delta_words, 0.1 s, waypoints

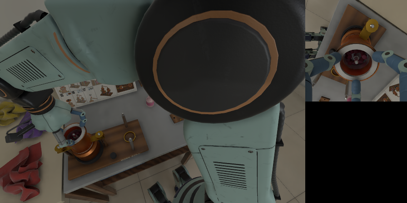R -274 418 204, -1 100 1, -36 -1 93, 62, tips 0 -37 146, 34 20 146, -35 20 146. Base. Camera 627, 0 78 63, 100 0 0

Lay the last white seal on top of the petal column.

R down 1 away 1 cw 1 close 15t500496500i500500500m499500500
